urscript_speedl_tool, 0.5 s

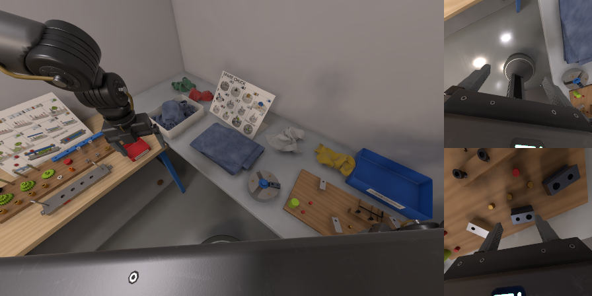R 581 689 47, 1 100 1, 63 0 -78, 68. L -259 392 293, 0 100 0, 96 0 28, 110. Base. Camera 761, 0 80 60, 100 0 0

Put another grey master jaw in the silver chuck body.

speedl(in_tool([-0.001, 0.005, -0.008, 0.00, -0.02, 0.00]), a=5) # right
rq_move(151) # right
speedl(in_tool([0.000, 0.000, 0.000, 0.00, 0.00, 0.00]), a=5) # left
rq_move(0) # left
set_base([0.000, 0.000, -0.002])
